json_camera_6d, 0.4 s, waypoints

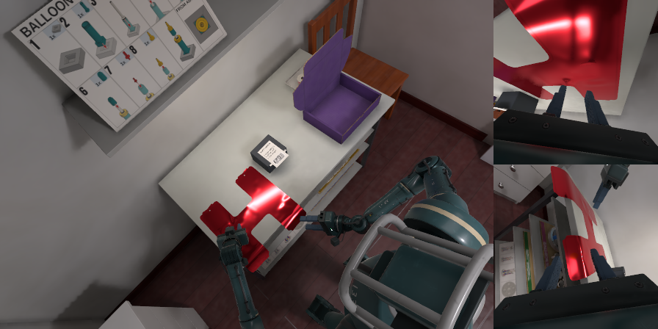R 236 233 1225, -84 7 54, -46 -62 -64, 55. L -52 258 1240, 0 -22 98, -96 28 7, 36. Base. Camera 1247, -20 -42 -88
{"right": {"position": [0.236, 0.233, 1.225], "rotation": [-0.285, 0.785, -0.550, -0.461, -0.616, -0.639], "gripper": 0.055}, "left": {"position": [-0.052, 0.258, 1.240], "rotation": [0.290, 0.933, 0.211, -0.957, 0.282, 0.068], "gripper": 0.036}, "base": [0.000, 0.000, 0.000]}

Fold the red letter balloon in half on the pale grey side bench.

{"right": {"position": [0.236, 0.233, 1.226], "rotation": [-0.285, 0.785, -0.550, -0.461, -0.615, -0.639], "gripper": 0.055}, "left": {"position": [-0.003, 0.297, 1.149], "rotation": [-0.091, 0.982, 0.163, -0.969, -0.050, -0.240], "gripper": 0.047}, "base": [0.000, 0.000, 0.000]}
